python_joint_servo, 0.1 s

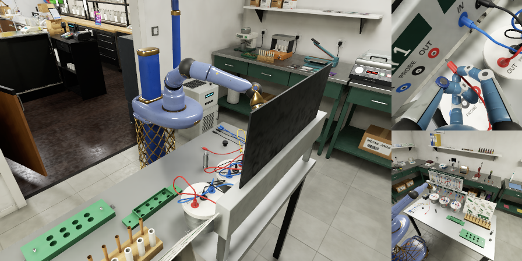R joints -145 -57 -120 75 -91 55 -143, 765 -111 200, 59 -33 -74, -81 -24 -54, 15, tips 0 28 100, 9 4 143, -9 4 144. Torso joints 580. Base. Camera 1104 -984 794, -56 65 -51, 75 66 2
arm.servo_j([-2.536, -0.993, -2.097, 1.310, -1.586, 0.961, -2.504])
arm.gripper.move(0.015)
arm.move_thumb(0.000, 0.028, 0.100)
arm.move_index(0.009, 0.004, 0.143)
arm.move_middle(-0.009, 0.004, 0.144)
torso.move(0.580)
base.move(0.000, 0.000, 0.000)

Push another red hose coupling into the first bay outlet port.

arm.servo_j([-2.541, -0.996, -2.101, 1.303, -1.598, 0.956, -2.499])
arm.gripper.move(0.001)
arm.move_index(-0.006, 0.002, 0.136)
arm.move_middle(0.006, 0.002, 0.136)
